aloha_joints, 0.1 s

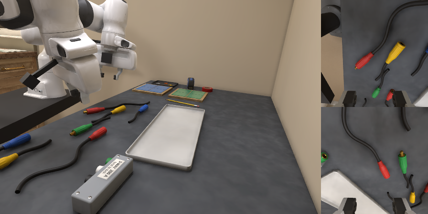R joints 6 4 6 135 15 35 -53, 572 -239 152, 8 18 -98, -80 60 4, 46. L joints 13 10 17 127 13 42 -69, 524 67 144, -7 -18 -98, 100 0 -8, 46. Camera 848 -712 307, -14 94 -32, 99 16 5
[0.222, 0.174, 0.304, 2.224, 0.219, 0.736, -1.206, 0.58, 0.097, 0.062, 0.109, 2.363, 0.261, 0.619, -0.923, 0.58]

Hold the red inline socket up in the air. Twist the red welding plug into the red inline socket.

[0.221, 0.208, 0.333, 2.227, 0.228, 0.707, -1.352, 0.58, 0.105, 0.107, 0.130, 2.361, 0.290, 0.573, -1.023, 0.58]
